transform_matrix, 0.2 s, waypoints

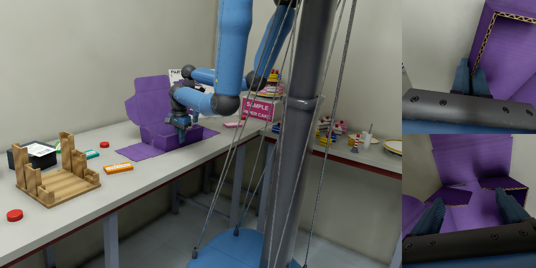R 456 -102 90, -4 1 -100, -100 7 4, 88. L 375 59 42, 3 -17 -98, 100 -6 4, 8. Camera -442 1144 559, 51 -79 -34, -82 -56 6
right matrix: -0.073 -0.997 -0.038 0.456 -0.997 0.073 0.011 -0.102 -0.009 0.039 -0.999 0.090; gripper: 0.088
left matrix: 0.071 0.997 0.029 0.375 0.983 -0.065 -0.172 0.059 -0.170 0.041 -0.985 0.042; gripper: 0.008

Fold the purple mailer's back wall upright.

right matrix: -0.075 -0.994 -0.083 0.454 -0.997 0.074 0.007 -0.103 -0.001 0.083 -0.997 0.079
left matrix: 0.047 0.999 0.027 0.377 0.984 -0.042 -0.170 0.059 -0.169 0.034 -0.985 0.037; gripper: 0.000
